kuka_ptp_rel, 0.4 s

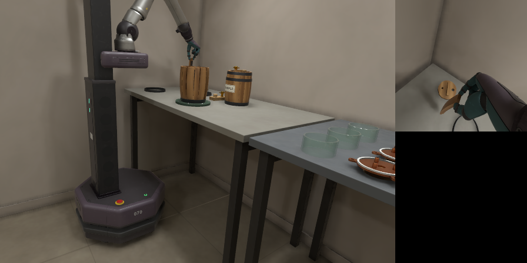R joints 0 31 20 100 140 -15 -131, 602 167 1039, -1 14 -99, 100 5 0, 10, tips 15 29 124, 15 63 125, 7 45 65, -10 42 57, -22 42 52. Torso joints 748. Base. Camera -486 -1409 1073, 57 76 -29, 81 -58 6

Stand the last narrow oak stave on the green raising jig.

PTP_REL {A1 1.72, A2 -3.62, A3 -3.79, A4 2.80, A5 3.38, A6 -6.50, A7 9.44}
GRIP(0.0)
SET_thumb({thumb_x 0.6, thumb_y 5.3, thumb_z -2.0})
SET_index({index_x 0.9, index_y -5.7, index_z -1.8})
SET_middle({middle_x 0.0, middle_y -0.1, middle_z -1.7})
SET_ring({ring_x 0.0, ring_y 1.0, ring_z -2.4})
SET_little({little_x -0.3, little_y 0.0, little_z -1.4})
